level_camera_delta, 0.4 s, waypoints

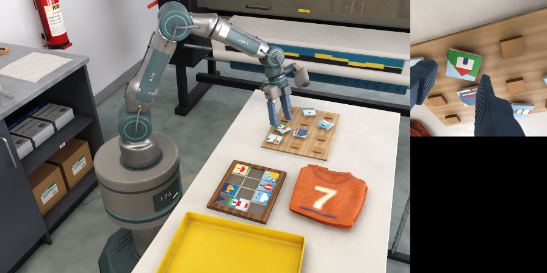R 280 856 1318, 27 94 -19, 80 -11 58, 54. Base. Camera 915, -2 58 82, 100 4 0

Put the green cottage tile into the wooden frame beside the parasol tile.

R504525495 B500500500
